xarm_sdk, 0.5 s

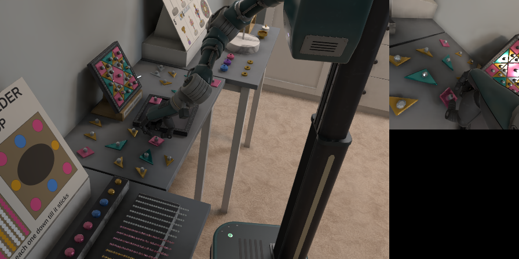R 441 -8 818, 5 0 -100, 99 -10 5, 13, tips 18 27 106, 17 67 108, 6 43 74, -10 40 66, -21 39 60. Base. Camera 333 1042 1640, -1 -80 -60, -100 -5 8
arm.set_servo_cartesian([440.8, -7.6, 817.7, 177.2, -0.3, 84.4])
arm.set_gripper_position(119)
arm.move_thumb(17.5, 26.7, 106.4)
arm.move_index(17.4, 66.9, 107.8)
arm.move_middle(6.3, 43.3, 73.9)
arm.move_ring(-10.0, 39.9, 66.1)
arm.move_little(-21.5, 39.3, 59.5)
base.move(0.0, 0.0, 0.0)

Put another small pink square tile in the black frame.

arm.set_servo_cartesian([440.9, -5.8, 802.8, 177.2, -0.4, 84.6])
arm.set_gripper_position(26)
arm.move_thumb(17.6, 32.8, 106.4)
arm.move_index(18.5, 56.7, 108.0)
arm.move_middle(6.3, 43.5, 73.8)
arm.move_ring(-9.9, 39.8, 66.1)
arm.move_little(-21.0, 39.4, 59.5)
base.move(-0.2, 0.3, 0.0)
